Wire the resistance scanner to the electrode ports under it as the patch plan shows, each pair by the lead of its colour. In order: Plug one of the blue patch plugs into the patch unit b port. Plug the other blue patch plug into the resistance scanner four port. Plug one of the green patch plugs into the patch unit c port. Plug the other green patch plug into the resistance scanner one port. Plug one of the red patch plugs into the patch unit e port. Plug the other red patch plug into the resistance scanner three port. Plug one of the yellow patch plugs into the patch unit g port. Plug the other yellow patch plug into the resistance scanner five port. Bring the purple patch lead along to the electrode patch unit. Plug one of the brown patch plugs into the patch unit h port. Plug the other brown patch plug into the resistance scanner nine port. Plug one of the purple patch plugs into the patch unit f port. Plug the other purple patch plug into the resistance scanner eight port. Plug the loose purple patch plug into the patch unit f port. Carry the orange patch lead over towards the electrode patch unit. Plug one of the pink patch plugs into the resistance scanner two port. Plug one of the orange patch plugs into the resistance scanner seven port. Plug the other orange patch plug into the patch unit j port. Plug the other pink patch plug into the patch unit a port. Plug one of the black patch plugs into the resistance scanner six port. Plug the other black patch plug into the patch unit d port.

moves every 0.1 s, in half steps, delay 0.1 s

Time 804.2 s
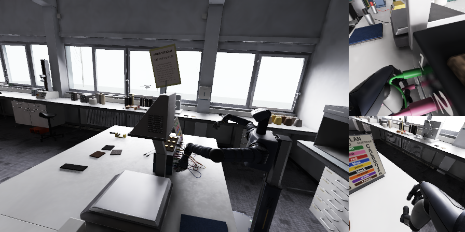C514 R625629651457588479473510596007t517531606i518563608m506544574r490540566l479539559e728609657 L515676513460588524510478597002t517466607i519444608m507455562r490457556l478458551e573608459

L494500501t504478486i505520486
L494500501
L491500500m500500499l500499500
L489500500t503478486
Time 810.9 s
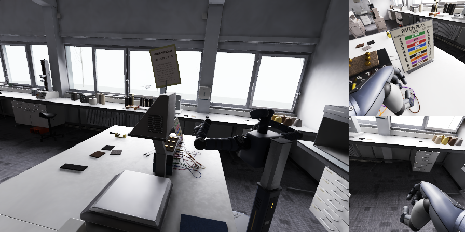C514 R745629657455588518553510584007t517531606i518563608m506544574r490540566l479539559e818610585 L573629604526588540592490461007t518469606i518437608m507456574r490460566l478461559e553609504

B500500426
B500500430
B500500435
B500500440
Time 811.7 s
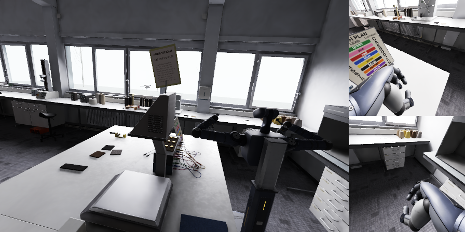C514 R793630627465588534582510557007t517531606i518563608m506544574r490540566l479539559e833609532 L614629644540588527570490429007t518469606i518437608m507456574r490460566l478461559e557609559

B500500474
R498500502 L498500500 B500500481
B500500489
L496500499
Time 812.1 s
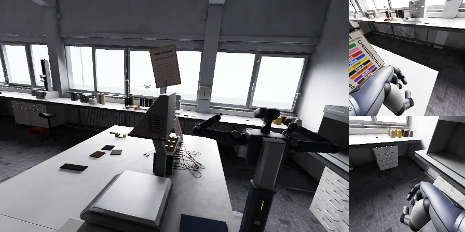C514 R802630618468588537586510550007t517531606i518563608m506544574r490540566l479539559e833609520 L624629650542588523564490423007t518469606i518437608m507456574r490460566l478461559e560609570

R498498500 L498500498 B503500500
B508500501
B513500501
B517500500
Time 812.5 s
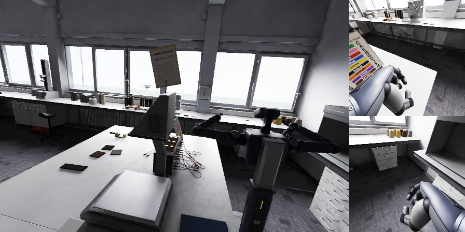C514 R802629618469587537587510549007t517531606i518563608m506544574r490540566l479539559e833609521 L625629651542588523563490423007t518469606i518437608m507456574r490460566l478461559e561609572

B522500500
B527500500
B531500500
B535500500
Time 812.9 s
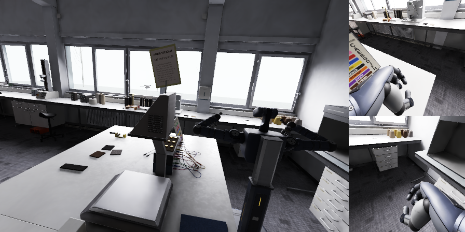C514 R804629628469588537587510549007t517531606i518563608m506544574r490540566l479539559e835609530 L627629661542588523563490423007t518469606i518437608m507456574r490460566l478461559e563609581

B540500500
B544500500
B547500500
B551500500
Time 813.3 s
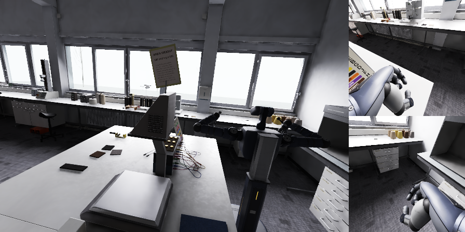C514 R807629644469588537587510549007t517531606i518563608m506544574r490540566l479539559e838609547 L630629678542588523563490423007t518469606i518437608m507456574r490460566l478461559e566609598

B555500500
B558500500
B561500499
R500502502 B563500499
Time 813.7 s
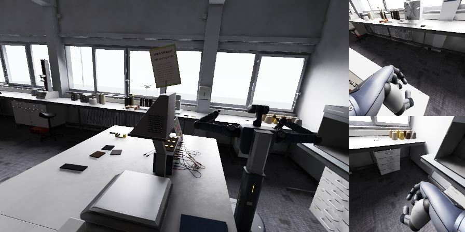C514 R811629668469588537587510549007t517531606i518563608m506544574r490540566l479539559e842609570 L634629701542588523563490423007t518469606i518437608m507456574r490460566l478461559e570609621

B566500500
B568500500
B570500500
B571500500
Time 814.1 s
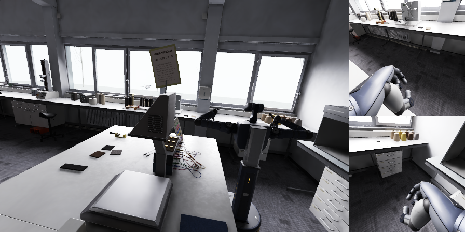C514 R817629696469588537587510549007t517531606i518563608m506544574r490540566l479539559e848609598 L640629729542588523563490423007t518469606i518437608m507456574r490460566l478461559e575609650

B573500500
B574500499
B575500499
B575500500
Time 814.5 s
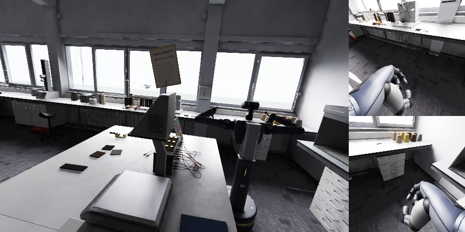C514 R823629727469588537587510549007t517531606i518563608m506544574r490540566l479539559e854609629 L646629761542588523563490423007t518469606i518437608m507456574r490460566l478461559e581609681

B575500500
B574500500
B574500499
B573500500
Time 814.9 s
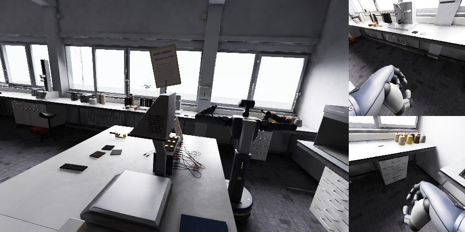C514 R829630759469588537587510549007t517531606i518563608m506544574r490540566l479539559e860609661 L652629793542588523563490423007t518469606i518437608m507456574r490460566l478461559e587609713

B572500500
B570500500
B569500499
B567500499
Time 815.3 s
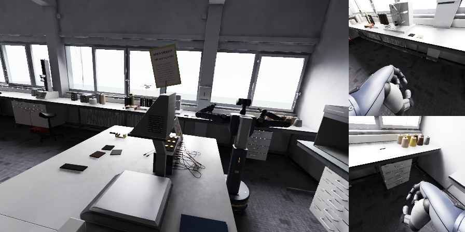C514 R835630790469588537587510549007t517531606i518563608m506544574r490540566l479539559e866609692 L658629824542588523563490423007t518469606i518437608m507456574r490460566l478461559e593609744

B564500500
B561500500
B559500500
B556500500
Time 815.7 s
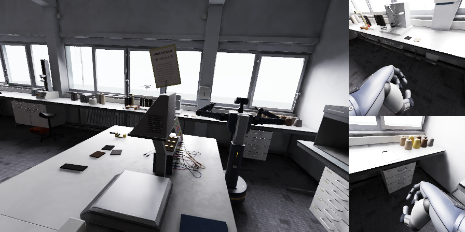C514 R840630818469588537587510549007t517531606i518563608m506544574r490540566l479539559e871609720 L663629852542588523563490423007t518469606i518437608m507456574r490460566l478461559e599609772

B552500500
B548500500
B545500500
B541500499
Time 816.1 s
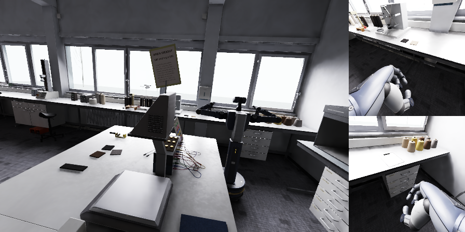C514 R845630841469588537587510549007t517531606i518563608m506544574r490540566l479539559e875609742 L668629875542588523563490423007t518469606i518437608m507456574r490460566l478461559e603609795

B537500499
B532500500
B528500500
B523500500
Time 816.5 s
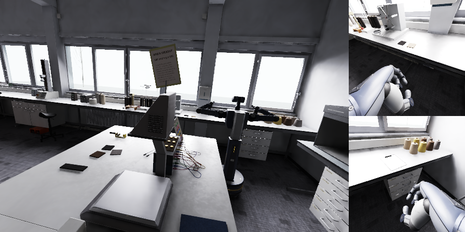C514 R848630857469588537587510549007t517531606i518563608m506544574r490540566l479539559e878609758 L671629891542588523563490423007t518469606i518437608m507456574r490460566l478461559e606609811

B519500500
B514500500
B509500500
hold
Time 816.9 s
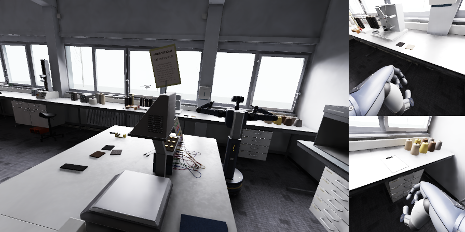C514 R850630865469588537587510548007t517531606i518563608m506544574r490540566l479539559e880609767 L673629900542588523563490423007t518469606i518437608m507456574r490460566l478461559e608609820

hold
hold
hold
hold
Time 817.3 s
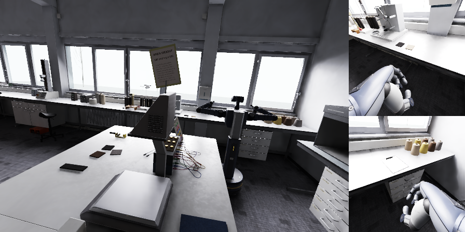C514 R850629866469588537587510549007t517531606i518563608m506544574r490540566l479539559e880609768 L673629900542588523563490423007t518469606i518437608m507456574r490460566l478461559e608609821

hold
B501500501
B502500504
B504500508
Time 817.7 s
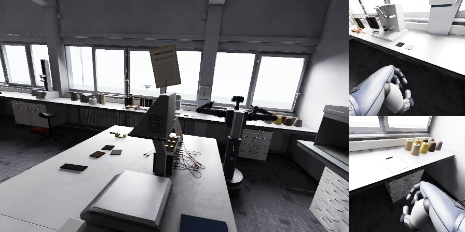C514 R850630866469588537587510549007t517531606i518563608m506544574r490540566l479539559e880609768 L673629900542588523563490423007t518469606i518437608m507456574r490460566l478461559e608609821

B506500512
B508500516
B509500520
L498500500 B511500523
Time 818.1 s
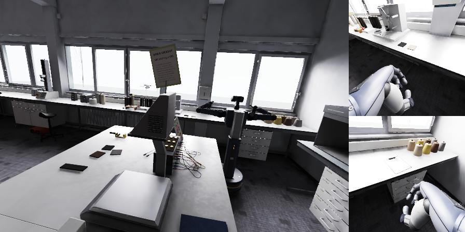C514 R847630872468588536585510551007t517531606i518563608m506544574r490540566l479539559e881609775 L669629900541588524565490425007t518469606i518437608m507456574r490460566l478461559e607609819

R498500500 B514500527
B516500530
B517501534
B518501538
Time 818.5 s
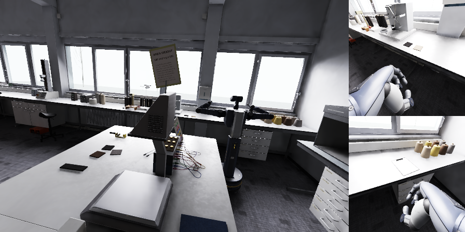C514 R840629883465587534582510557007t517531606i518563608m506544574r490540566l479539559e881609792 L661629900539588527570490429007t518469606i518437608m507456574r490460566l478461559e604609814

B520501540
B522501542
B524501547
B525501550
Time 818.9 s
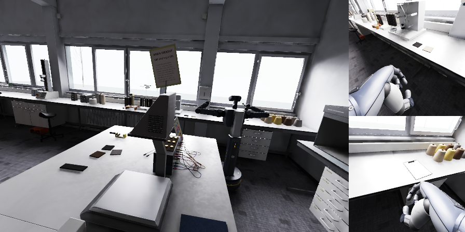C514 R826629905461588529573510567007t517531606i518563608m506544574r490540566l479539559e878609817 L646629898536588532579490439007t518469606i518437608m507456574r490460566l478461559e601609805

R498500502 L498502500 B527501553
L498500498 B529502556
B530502560
R498500502 B531502561
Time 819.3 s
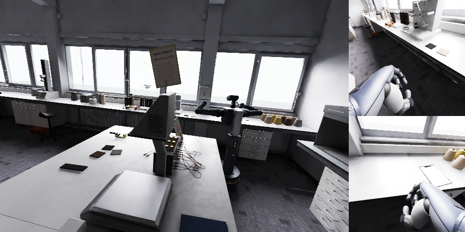C514 R804630930457588522561510578007t517531606i518563608m506544574r490540566l479539559e870609851 L628629892530588537588490453007t518469606i518437608m507456574r490460566l478461559e599609794

B532502562
B533502566
B535502569
B536503571
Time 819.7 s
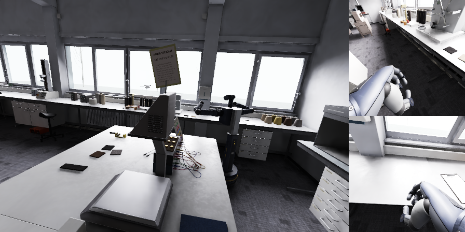C514 R773630953454588513545510589007t517531606i518563608m506544574r490540566l479539559e853609889 L608629882522588542595490471007t518469606i518437608m507456574r490460566l478461559e598609780

B537503574
B538503575
R498498499 B539503575
L500500497 B540503578
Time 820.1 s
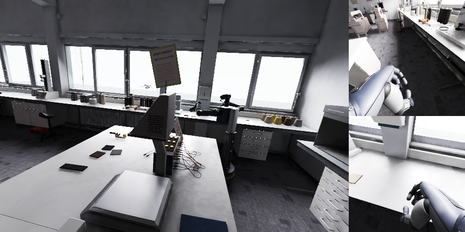C514 R733630972452588503524510597007t517531606i518563608m506544574r490540566l479539559e825609928 L587629866512588546599490493007t518469606i518437608m507456574r490460566l478461559e601609764

B540503580
B541504581
B542504582
B543504583
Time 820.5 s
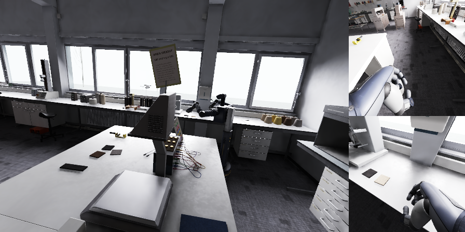C514 R685630982453588491500510599007t517531606i518563608m506544574r490540566l479539559e785609962 L570629844500588548598490517007t518469606i518437608m507456574r490460566l478461559e608609748

B543504583
R499500498 B543504584
B543504585
B543504586
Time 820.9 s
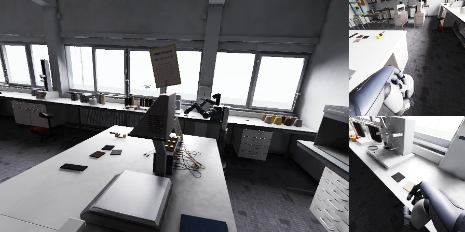C514 R633630980457588479474510596007t517531606i518563608m506544574r490540566l479539559e736609986 L558629816488588546590490542007t518469606i518437608m507456574r490460566l478461559e619609734

B544504586
B544504586
B544504586
B543504586
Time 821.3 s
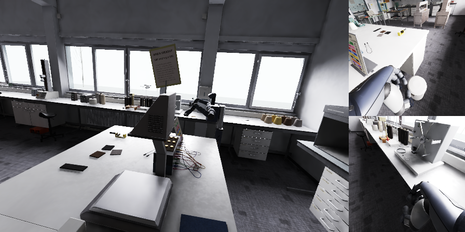C514 R582630963464588468449510586007t517531606i518563608m506544574r490540566l479539559e680609996 L553629786476588541576490564007t518469606i518437608m507456574r490460566l478461559e634609723

B543504585
B543505585
B543505584
B542504581
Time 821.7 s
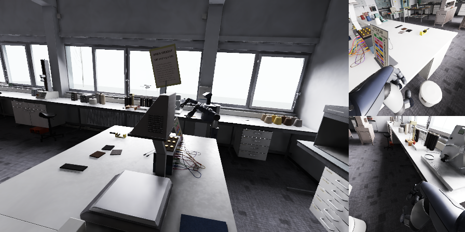C514 R538630934474588460428510569007t517531606i518563608m506544574r490540566l479539559e623609992 L557629755466588534556490582007t518469606i518437608m507456574r490460566l478461559e652609716

B542504578
B541504579
B540504578
B539504575
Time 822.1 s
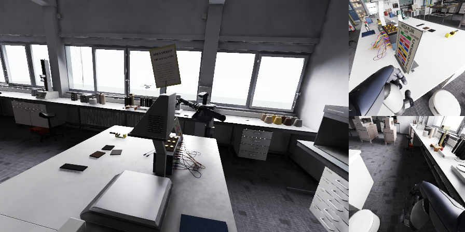C514 R504630895485588454413510548007t517531606i518563608m506544574r490540566l479539559e571609973 L568629727459588524533490594007t518469606i518437608m507456574r490460566l478461559e670609714

B539504572
B538503570
B537503568
L500500500 B536503567
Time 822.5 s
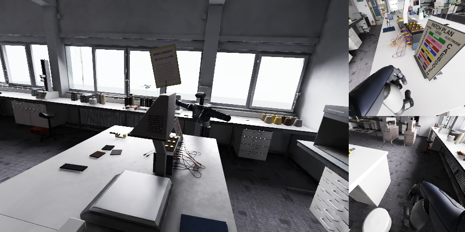C514 R482630852496588452404510526007t517531606i518563608m506544574r490540566l479539559e529609944 L585629705454588513509490599007t518469606i518437608m507456574r490460566l478461559e687609717

B535503564
B533503561
R501498501 B532502558
B531502555
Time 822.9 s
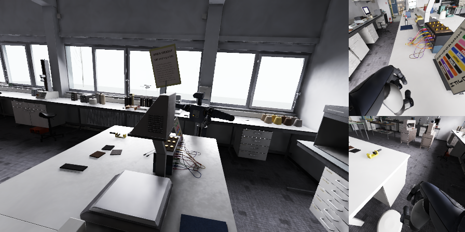C514 R472630810507588452401510504007t517531606i518563608m506544574r490540566l479539559e497609910 L605629688452588503488490599007t518469606i518437608m507456574r490460566l478461559e702609722

B530502553
B528502552
B527502548
B525501544
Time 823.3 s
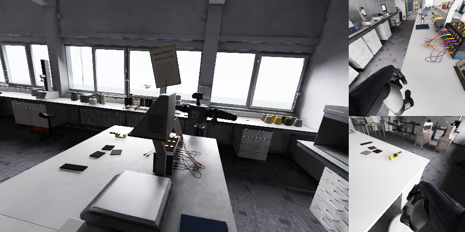C514 R471630773516588454402510486007t517531606i518563608m506544574r490540566l479539559e477609876 L624629678453588494469490595007t518469606i518437608m507456574r490460566l478461559e713609730

R501500502 B524501540
B522501539
L498500501 B521501538
B519501534
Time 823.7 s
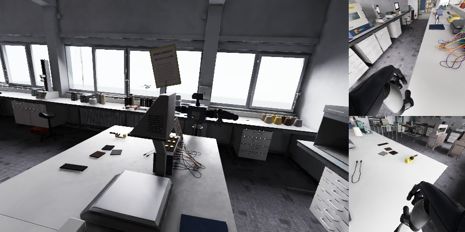C514 R474630744522588457405510472007t517531606i518563608m506544574r490540566l479539559e466609847 L640629672454588487456490589007t518469606i518437608m507456574r490460566l478461559e720609736

B517501531
B515501528
R499498504 B514501526
B512500523
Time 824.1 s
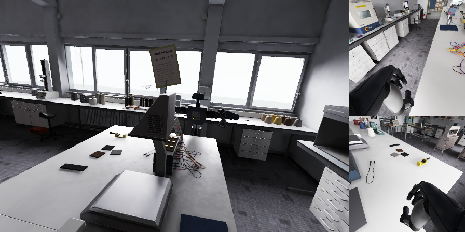C514 R480630724526588460408510462007t517531606i518563608m506544574r490540566l479539559e460609825 L651629670456588482447490584007t518469606i518437608m507456574r490460566l478461559e725609742

B510500519
B509500517
R499500502 L498498501 B507500515
B505500511
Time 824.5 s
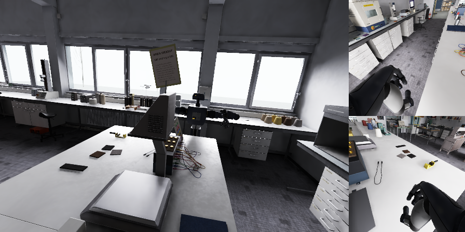C514 R483629712529588461411510456007t517531606i518563608m506544574r490540566l479539559e458609812 L658629668457588479442490581007t518469606i518437608m507456574r490460566l478461559e727609745

B503500508
hold
hold
hold
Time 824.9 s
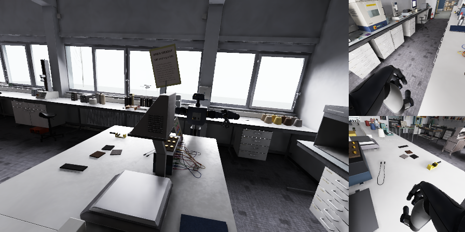C514 R485630708530588462412510454007t517531606i518563608m506544574r490540566l479539559e458609807 L660629668457588479440490579007t518469606i518437608m507456574r490460566l478461559e728609745

R496514482497488505500 B500500500
R493530459492478512500
R486544429492472512500
R483552406494468510500
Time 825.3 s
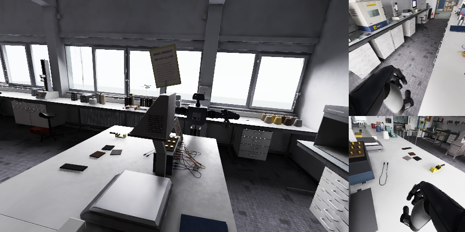C514 R484633704529588462415505447007t517531606i518563608m506544574r490540566l479539559e458609807 L661629668457588478440490579007t518469606i518437608m507456574r490460566l478461559e728609746

R480556394495470505500
R481556391497476503500
R481554391498478500500e508464408
R481554391498478500500
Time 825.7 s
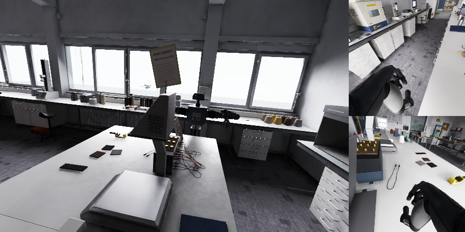C514 R480644683533588467428501430007t517531606i518563608m506544574r490540566l479539559e457603794 L660629668457588478440490579007t518469606i518437608m507456574r490460566l478461559e728609746

R479552390498478500500
R479558392498478500500
R481568400498474500500
R484578413498470500500
